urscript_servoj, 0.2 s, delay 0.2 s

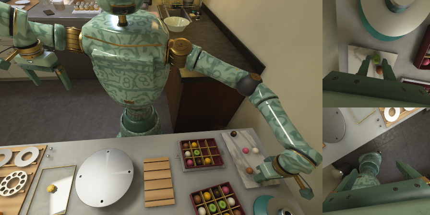R joints 136 52 -94 127 -97 119 -144, 344 -200 284, 0 1 -100, 0 -100 -1, 110. L joints 80 73 -76 57 -123 100 -32, 460 637 39, 0 -1 -100, 26 -97 0, 33. Torso joints 289. Base. Camera 707 243 659, -66 -7 -75, -16 99 4
servoj([2.3727, 0.9157, -1.6327, 2.2189, -1.6903, 2.0743, -2.5194]) # right
rq_move(0) # right
servoj([1.3987, 1.2695, -1.3325, 0.9993, -2.1434, 1.7478, -0.5576]) # left
rq_move(178) # left
set_torso([0.289])
set_base([0.000, 0.000, 0.0000])

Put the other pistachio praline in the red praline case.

servoj([1.3896, 1.2688, -1.3305, 1.0000, -2.1381, 1.7367, -0.5474]) # left
